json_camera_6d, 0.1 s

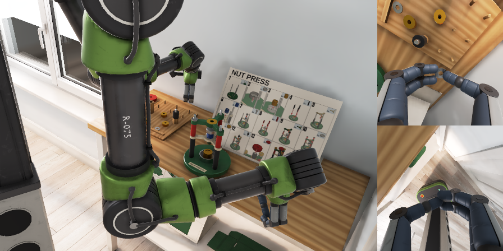R 197 237 854, -6 83 55, 26 55 -80, 0, tips 0 -4 128, 12 4 130, -12 5 130. L 2 -108 1395, -6 83 55, 9 -55 83, 8, tips 0 13 129, 12 -12 131, -12 -12 130. Base. Camera 770, 7 -84 -55
{"right": {"position": [0.197, 0.237, 0.854], "rotation": [0.964, -0.090, 0.249, 0.257, 0.545, -0.798], "gripper": 0.000, "thumb": [0.000, -0.004, 0.128], "index": [0.012, 0.004, 0.130], "middle": [-0.012, 0.005, 0.130]}, "left": {"position": [0.002, -0.108, 1.395], "rotation": [-0.994, -0.099, 0.038, 0.086, -0.546, 0.833], "gripper": 0.008, "thumb": [0.000, 0.013, 0.129], "index": [0.012, -0.012, 0.131], "middle": [-0.012, -0.012, 0.130]}, "base": [0.000, 0.000, 0.000]}

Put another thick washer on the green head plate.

{"right": {"position": [0.197, 0.237, 0.854], "rotation": [0.964, -0.090, 0.249, 0.257, 0.547, -0.797], "gripper": 0.000, "thumb": [0.000, -0.004, 0.128], "index": [0.012, 0.004, 0.130], "middle": [-0.012, 0.005, 0.130]}, "left": {"position": [0.027, -0.112, 1.330], "rotation": [-0.978, -0.159, 0.132, 0.197, -0.527, 0.827], "gripper": 0.000, "thumb": [0.000, 0.011, 0.127], "index": [0.012, -0.009, 0.129], "middle": [-0.012, -0.011, 0.130]}, "base": [0.000, 0.000, 0.000]}
